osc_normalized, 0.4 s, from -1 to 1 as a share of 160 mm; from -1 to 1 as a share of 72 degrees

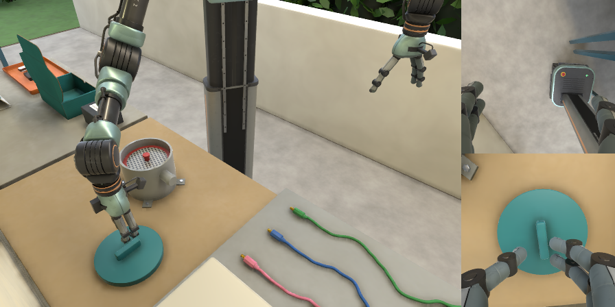R 462 -446 97, 0 0 -100, 90 44 0, 27, tips 0 -22 146, 12 22 146, -12 22 147. L 330 376 307, 0 0 -100, 0 -100 0, 126, tips 0 75 145, 12 -74 147, -12 -74 147. Base. Camera 1024 -330 752, -75 22 -63, 28 96 -1

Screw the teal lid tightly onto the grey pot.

[0.041, -0.018, -0.099, 0.003, 0.004, 0.049, 0.57, 0.000, 0.000, 0.000, 0.000, 0.000, 0.000, 0.000, 0.000, 0.000, 0.000, 0.000, 0.000, 0.000, 0.000, 0.000, -1.00, 0.000, 0.000, 0.000, 0.000, 0.000, 0.000, 0.000, 0.000, 0.000, 0.000, 0.000, 0.000]
